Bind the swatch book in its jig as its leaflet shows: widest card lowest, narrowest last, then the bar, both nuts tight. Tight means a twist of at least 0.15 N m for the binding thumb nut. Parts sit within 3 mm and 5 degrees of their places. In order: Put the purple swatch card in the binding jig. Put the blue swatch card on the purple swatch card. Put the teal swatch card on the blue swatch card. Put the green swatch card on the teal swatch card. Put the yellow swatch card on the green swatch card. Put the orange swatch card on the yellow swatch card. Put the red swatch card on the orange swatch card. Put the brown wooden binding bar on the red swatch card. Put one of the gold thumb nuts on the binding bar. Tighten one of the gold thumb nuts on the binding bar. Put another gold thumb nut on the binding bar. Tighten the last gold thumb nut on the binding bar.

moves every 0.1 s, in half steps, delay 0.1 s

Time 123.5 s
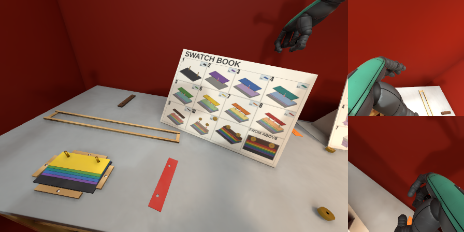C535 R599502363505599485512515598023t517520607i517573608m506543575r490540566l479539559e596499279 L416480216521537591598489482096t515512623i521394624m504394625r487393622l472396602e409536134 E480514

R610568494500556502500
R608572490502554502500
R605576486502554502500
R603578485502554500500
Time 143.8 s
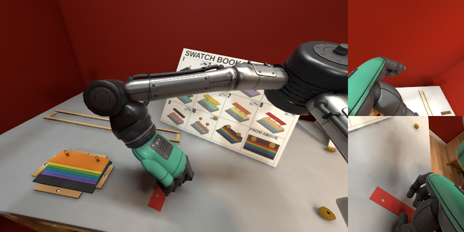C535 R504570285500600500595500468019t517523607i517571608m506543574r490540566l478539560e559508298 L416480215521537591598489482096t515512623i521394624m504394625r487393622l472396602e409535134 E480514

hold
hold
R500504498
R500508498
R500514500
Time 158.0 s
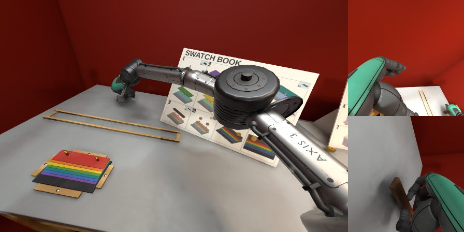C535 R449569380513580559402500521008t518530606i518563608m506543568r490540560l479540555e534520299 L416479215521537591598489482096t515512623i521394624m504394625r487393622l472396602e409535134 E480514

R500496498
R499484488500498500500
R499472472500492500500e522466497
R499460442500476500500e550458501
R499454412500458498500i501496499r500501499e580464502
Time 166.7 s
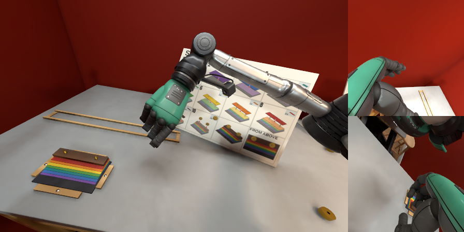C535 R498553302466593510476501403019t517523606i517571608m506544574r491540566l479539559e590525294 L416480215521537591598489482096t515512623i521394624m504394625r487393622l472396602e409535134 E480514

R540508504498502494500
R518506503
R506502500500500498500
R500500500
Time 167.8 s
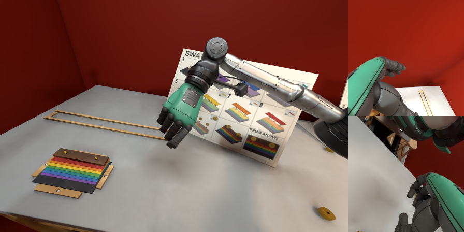C535 R505554303469595509475501403019t517523606i517571608m506544574r491540566l479539559e596526291 L416480215521537591598489482096t515512623i521394624m504394625r487393622l472396602e409535135 E480514

hold
B500500497
B500500488
B499501474
R502500500 B498502461
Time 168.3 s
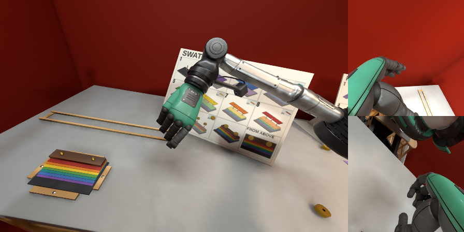C535 R505554303469595509475501403019t517523606i517571608m506544574r491540566l479539559e595526292 L416480215521537591598489482096t515512623i521394624m504394625r487393622l472396602e410535134 E480514

B498502449
B498502439
B498503431
B497503426
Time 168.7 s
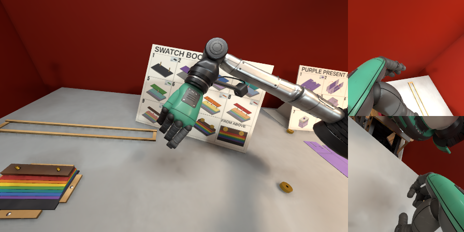C535 R505554303469595509475501403019t517523606i517571608m506544574r491540566l479539559e593526293 L416480215521537591598489482096t515512623i521394624m504394625r487393622l472396602e410535132 E480514

B497503423
B497503423
B497503426
B498503432
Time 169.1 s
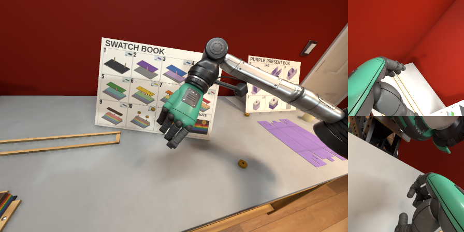C535 R505554303469595509474501403019t517523606i517571608m506544574r491540566l479539559e593526293 L416480215521537591598489482096t515512623i521394624m504394625r487393622l472396602e410535132 E480514

B498502440
B498502451
B498501463
B499501476
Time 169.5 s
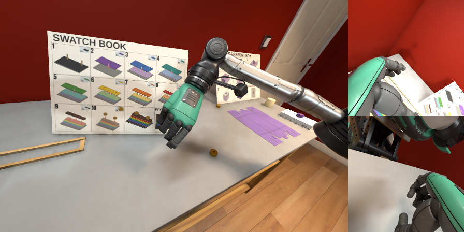C535 R505554303469595509474501403019t517523606i517571608m506544574r491540566l479539559e595526292 L416480215521537591598489482096t515512623i521394624m504394625r487393622l472396602e409535133 E480514

B500500489
hold
hold
hold
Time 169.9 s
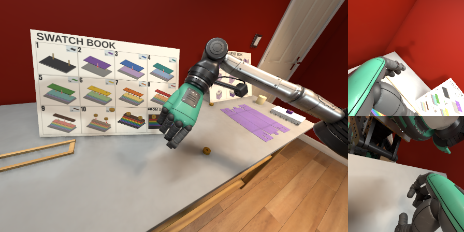C535 R505554303469595509475501403019t517523606i517571608m506544574r491540566l479539559e596526291 L416480215521537591598489482096t515512623i521394624m504394625r487393622l472396602e409535134 E480514

hold
R504488500
R512476501500502498500
R536468506495504490500
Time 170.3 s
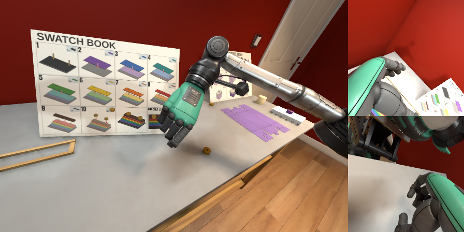C535 R506553303469595509474501403019t517523606i517571608m506544574r491540566l479539559e596526291 L416480215521537591598489482096t515512623i521394624m504394625r487393622l472396602e409535134 E480514

R561472511493508484500
R581498514491510478500
R591528515489512475500e529506476
R585554514489512473500e529512476
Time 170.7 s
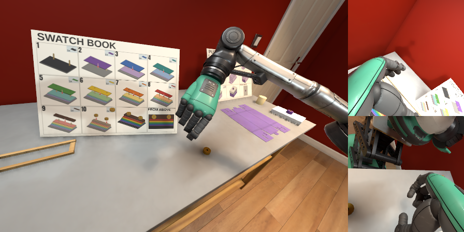C535 R520550306482598507469500405019t517523606i517571608m506544574r491540566l479539559e600525288 L416480215521537591598489482096t515512623i521394624m504394625r487393622l472396602e409536135 E480514

R569564512489512475500e523514481
R546562508491510480500
R530550506493506486500
R518538503
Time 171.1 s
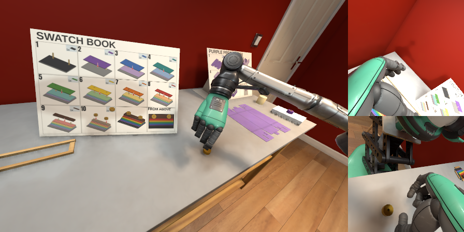C535 R533562309497600501461500408019t517523606i517571608m506544574r491540566l479539559e605528284 L416479215521537591598489482096t515512623i521394624m504394625r487393622l472396602e409535134 E480514

R510524501
R502510500500500498500
hold
hold
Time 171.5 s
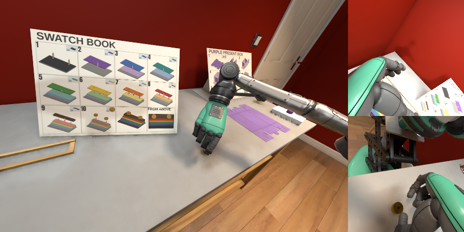C535 R535567309500600500461500408019t517523606i517571608m506544574r491540566l479539559e605530284 L416479215521537591598489482096t515512623i521394624m504394625r487393622l472396602e409535134 E480514

hold
R500508500
R500518500502502502500
R502526500
R502528500t500503500i500497500
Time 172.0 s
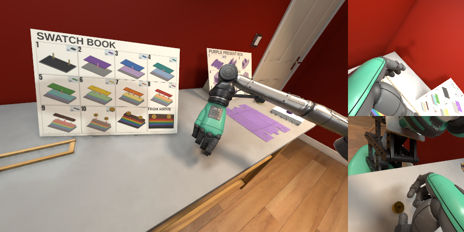C535 R535569310500600500460500408019t517523606i517571608m506544574r491540566l479539559e606530284 L416479215521537591598489482096t515512623i521394624m504394625r487393622l472396602e409535134 E480514

R500526498t500505500i500495500
R500520498i501495500
R500512500i501495500
R500506500i501495500
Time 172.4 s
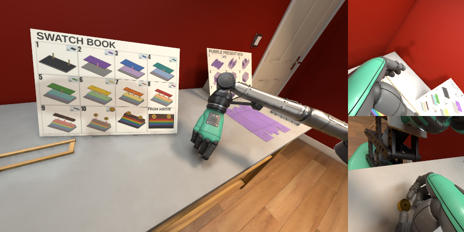C535 R535574309500600501460500408013t517527606i517567608m506544574r491540566l479539559e606532283 L416479215521537591598489482096t515512623i521394624m504394625r487393622l472396602e409535134 E480514

Rt500502500i500495500
Rt500498500i500499500
Rt500501499i500498498m500500499r500500499
R500498500t501504498i501496497m500500497r500500497l500500497
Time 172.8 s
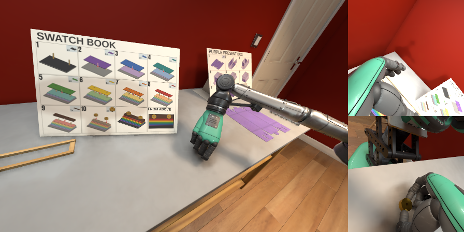C535 R535575309499600501460500408011t517528607i518563608m506544574r491540566l479539559e606532283 L416480215521537591598489482096t515512623i521394624m504394625r487393622l472396602e409535135 E480514

R500494500t501506498i501495497l501500497
R500486500m500500497r500500497
R500478500t500505498i501493498m500500497r499500497l501501498
R500474500m500500497l500500498
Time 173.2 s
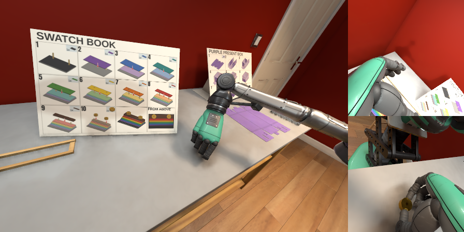C535 R535574309499600501460500408009t518529606i518563607m506544571r491540563l479539557e606532283 L416479215521537591598489482096t515512623i521394624m504394625r487393622l472396602e409535134 E480514

R500472500m500500497r500500497l500500498
R500472500m500500497r500501497l500500498
R500482500
Rm500500497r500501498l500501498
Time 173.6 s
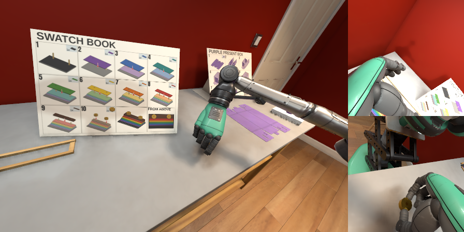C535 R535568310499600501460500408009t518529606i518563608m506544567r490540559l479539554e606531283 L416479215521537591598489482096t515512623i521394624m504394625r487393622l472396602e409535134 E480514

hold
Rm500501497r500501498l500501498
R500496498
R500484498e496488502
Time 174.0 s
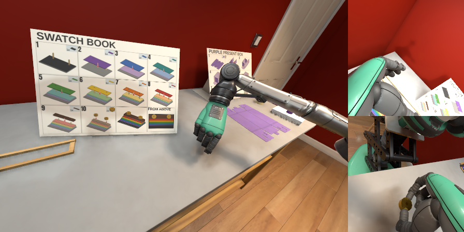C535 R535568310499600501460500408009t518530606i518563608m507545563r490542557l478541552e606530283 L416479215521537591598489482096t515512623i521394624m504394625r487393622l472396602e409535134 E480514

R500470500r499501499l500501499
R500452500
R500440500
R500448500
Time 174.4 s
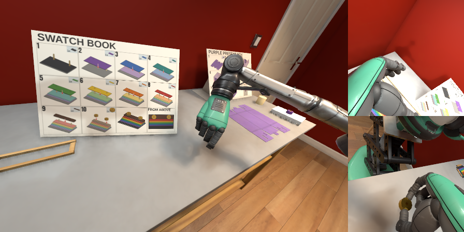C535 R535560310499600501460500408009t518530606i518563608m507545563r490542556l478542551e605529284 L416480216521537591598489482096t515512623i521394624m504394625r487393622l472396602e409536135 E480514

R500466500
R500484500
hold
hold
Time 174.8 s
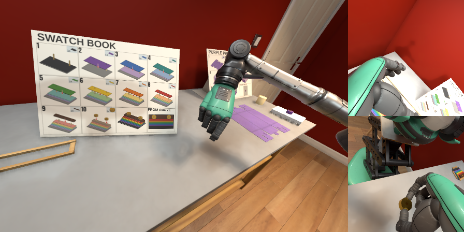C535 R535554310500600501460500408009t518530606i518563608m507545563r490543556l478542551e604527285 L416480215521537591598489482096t515512623i521394624m504394625r487393622l472396602e409536135 E480514

hold
B500504508
B499510523
B499517540
B498522553
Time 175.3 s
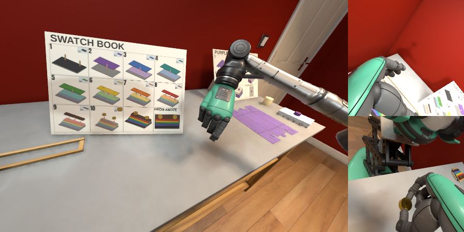C535 R535554310499600500460500408009t518530606i518563608m507545563r490543556l478542551e606527283 L416480216521537590598490482096t515512623i521394624m504394625r487393622l472396602e408535136 E480514

B498526563
B497528569
B497529570
B497527566
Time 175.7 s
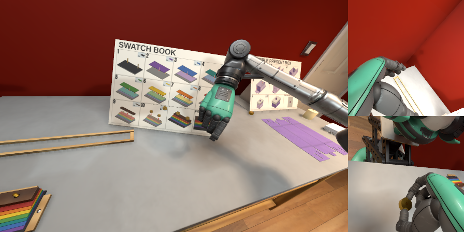C535 R535554310499600500460500408009t518530606i518563608m507545563r490543556l478542551e608527283 L416480216521537591598489482096t515512623i521394624m504394625r487393622l472396602e409535138 E480514

B498524558
B499519546
B499512530
B499505514
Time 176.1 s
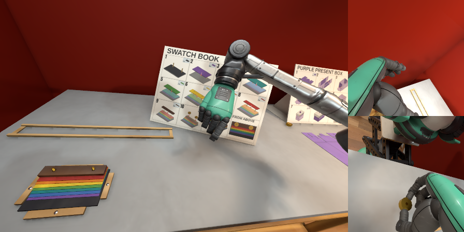C535 R535554310500600501460501408009t518530606i518563608m507545563r490543556l478542551e606527284 L416480215521537591598489482096t515512623i521394624m504394625r487393622l472396602e409536136 E480514

hold
hold
hold
hold
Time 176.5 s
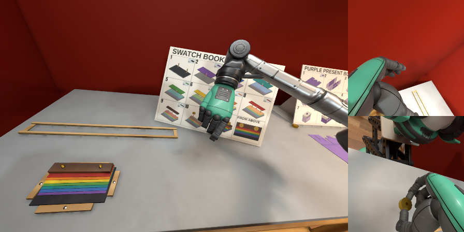C535 R535554310499600501460500408009t518530606i518563608m507545563r490543556l478542551e604527285 L416480216521537591598489482096t515512623i521394624m504394625r487393622l472396602e408536134 E480514

hold
Rt499504498r500501500
hold
hold
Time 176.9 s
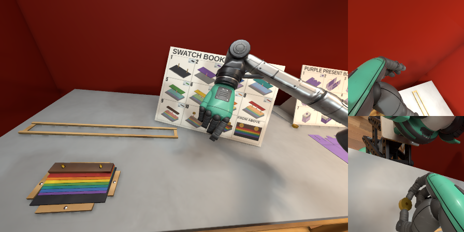C535 R535554310500600501460500408009t517530606i518563608m507545563r490543556l478542551e604527285 L416480215521537591598489482096t515512623i521394624m504394625r487393622l472396602e409536135 E480514

hold
R488488497
R470478494500498500500
R437472487500488500500
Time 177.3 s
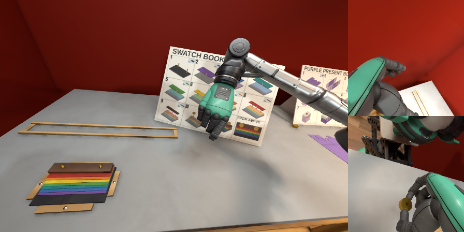C535 R533553309499600501460500408009t517530607i518563608m507545563r490543556l478542550e603526285 L416480215521537591598489482096t515512623i521394624m504394625r487393622l472396602e409536135 E480514

R409472481500478500500
R391478476500472500500e417476554
R384488474500468500500e403476553
R382496474500464500500e392478548
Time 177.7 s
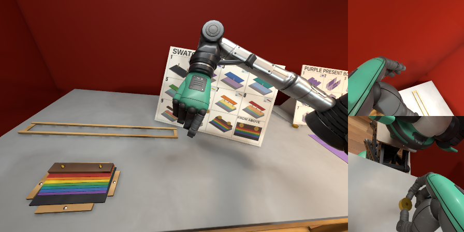C535 R514548304500600500476500403009t517530607i518563608m507545563r490543556l478542550e591523293 L416480215521537591598489482096t515512623i521394624m504394625r487393622l472396602e409535134 E480514

R382502474500462500500e384482540
R382508474500462500500
R382512474500460502500
R382516474502460502500e368498509
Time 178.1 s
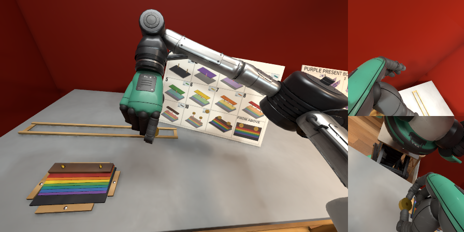C535 R489549297501600500503500400009t517530607i518563608m507545563r490543556l478542550e565519301 L416480216521537591598489482096t515512623i521394624m504394625r487393622l472396602e409536135 E480514

R384518474502460502500e366494495
R384522474502462500500e363500481
R387528476500464500500e364506467
R395532477500468502500e373496455
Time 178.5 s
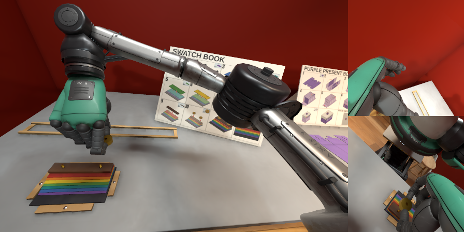C535 R465553290501600500531499405009t517530607i518563608m507545563r490543556l478542550e536519299 L416480215521537591598489482096t515512623i521394624m504394625r487393622l472396602e409535135 E480514

R407530481502474502500e387494446
R425528484504480502500e407498447
R443526489502486502500e429500452
R464520496e456496464
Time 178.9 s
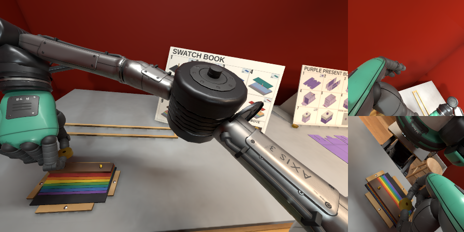C535 R447560285501600500548499412009t517530607i518563608m507545563r490543556l478542550e512519287 L416480215521537591598489482096t515512623i521394624m504394625r487393622l472396602e409535135 E480514

R480514499502498502500
hold
hold
hold
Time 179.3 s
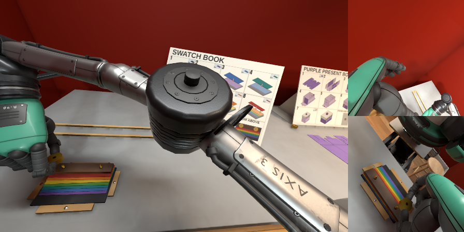C535 R443563284500600500549500413009t517530607i518563608m507545563r490543556l478542550e506520282 L416480216521537591598489482096t515512623i521394624m504394625r487393622l472396602e409536135 E480514

hold
R500500500
R500504500
R502508500
R504510502
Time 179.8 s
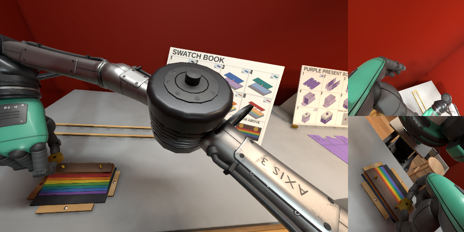C535 R443563285500600500549500413009t517530607i518563608m507545563r490543556l478542550e506520282 L416480216521537591598489482096t515512623i521394624m504394625r487393622l472396602e409536135 E480514

R504510502
R502512500
R500512500e500518506
R500508502e500514504
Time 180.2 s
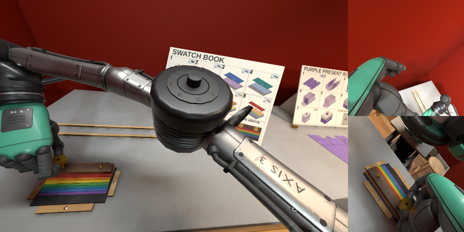C535 R444566285500600500549500413009t517530607i518563608m507545563r490543556l478542550e507521283 L416480216521537591598489482096t515512623i521394624m504394625r487393622l472396602e409536135 E480514

R502504502
R502500502
R500502500
R498502498
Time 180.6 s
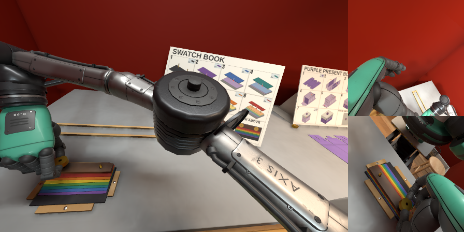C535 R444567285500600500549500413009t517530607i518563608m507545563r490543556l478542550e507522284 L416480216521537591598489482096t515512623i521394624m504394625r487393622l472396602e409536135 E480514

hold
R500502496
R502502498
R502504500
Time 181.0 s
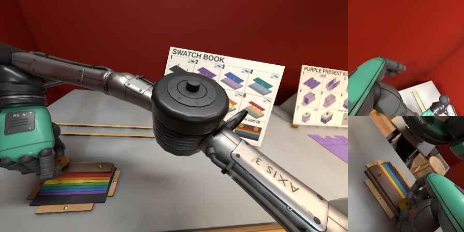C535 R443567285500600500549500413009t517530606i518563608m507545563r490543556l478542550e507523283 L416480216521537591598489482096t515512623i521394624m504394625r487393622l472396602e409536135 E480514

R500504502
R500506500
R500506500
hold
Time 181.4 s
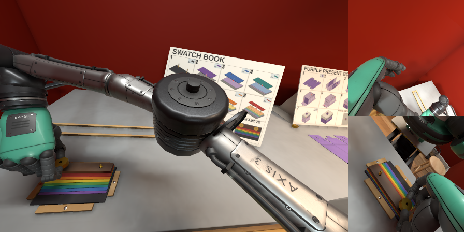C535 R443568285500600500549500413009t517530607i518563608m507545563r490543556l478542550e507523284 L416480216521537591598489482096t515512623i521394624m504394625r487393622l472396602e409536135 E480514

hold
R500504502500546500500
R500504502500592500500
R502504502500614500500
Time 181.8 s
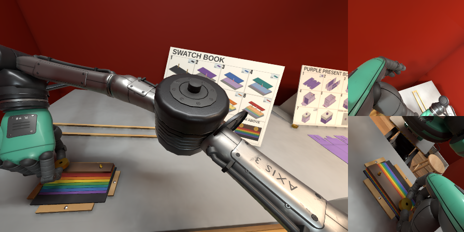C535 R443569285500600501539501408009t517530606i518563608m507545563r490543556l478542550e510524286 L416480216521537591598489482096t515512623i521394624m504394625r487393622l472396602e409536135 E480514

R502504502500616502500
R502502502498616502500e620486542
R502502502498616504500
R502502500500616502500e603448509
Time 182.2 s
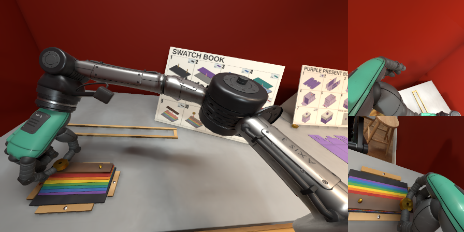C535 R443569285501600501459501409009t516530606i518563607m507545563r490543556l478542550e532522298 L416480216521537591598489482096t515512623i521394624m504394625r487393622l472396602e409536135 E480514

R502502500500614502500
R502502498500604504500e555406473
R502500498500594504500
R502500498500574502500e501394446
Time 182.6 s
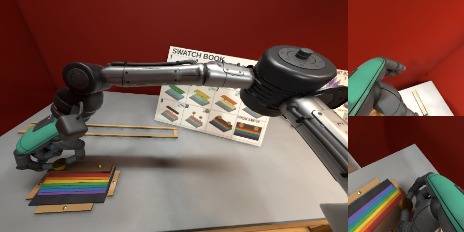C535 R443569286501600500406501467009t516530606i518562607m507545563r490543556l478542550e548508298 L416480215521537591598489482096t515512623i521394624m504394625r487393622l472396602e408536135 E480514

R500500498500540502500
hold
R500502500500502500500
hold
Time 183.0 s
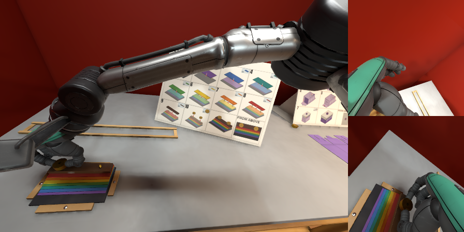C535 R444569286500600500400500500009t516530606i518562608m507545563r490543556l478542550e549495291 L416480215521537591598489482096t515512623i521394624m504394625r487393622l472396602e408536135 E480514

R500502498500516500500
R500502498500548500500
R500500498500574500500e434388385
R502500500500584498500e426404380
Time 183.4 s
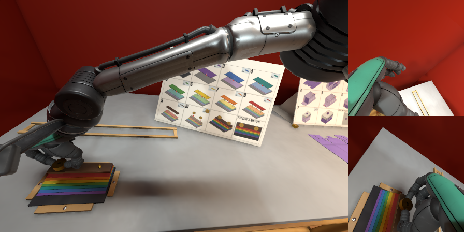C535 R444569285500600499401500515009t516530606i518562607m507545563r490543556l478542550e546488286 L416480215521537591598489482096t515512623i521394624m504394625r487393622l472396602e408535135 E480514

R502502502500584500500e442452423
R502502502502588500500e456492472
R500502500502596500500e456518504
R500504500502602500500e449540527
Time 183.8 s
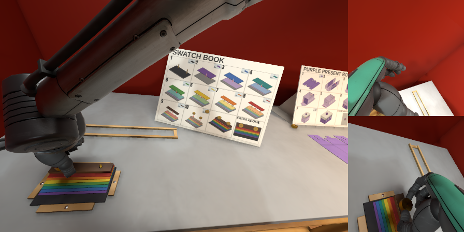C535 R445570286500600499428501569009t516530606i518562608m507545563r490543556l478542550e535476270 L416480216521537591598489482096t515512623i521394624m504394625r487393622l472396602e408536135 E480514

R498504500502604500500e442558539
R498502500500604498500e436574545
R498504498500604498500e432590546
R498504498500604498500t503504498e430602540
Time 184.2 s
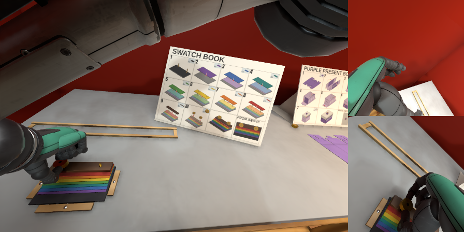C535 R445569286499600500493500600009t515530606i518562608m507545563r490543556l478542550e524487276 L416480215521537591598489482096t515512623i521394624m504394625r487393622l472396602e408536135 E480514

R498504496500604498500e434612532
R498506498500604498500t501502499i500496499e437602513
R498506498500604500500t499500500i500499500e441566489
R498504498500582500500t499498500i500501500e455526476
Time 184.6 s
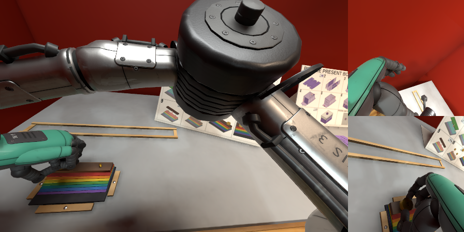C535 R445569285499600500563501578009t516530606i518563608m507545563r490543556l478542550e511507281 L416480215521537591598489482096t515512623i521394624m504394625r487393622l472396602e408536135 E480514

R500502500500542498500t500497501i500501500
Rt500497500i500502500
R502502500500502500500t500497500i500502500
R500500500t500497500i500503500
